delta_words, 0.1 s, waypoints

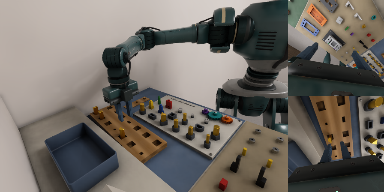R -92 313 486, 2 100 1, 77 -2 64, 28. L 475 149 194, 0 100 0, -95 0 30, 110. Base. Camera 420, -4 44 90, 100 8 0

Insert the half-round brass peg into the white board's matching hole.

R left 23 down 25 near 9 cw 1 tipleft 1 L right 0 tipaway 0 B500500500
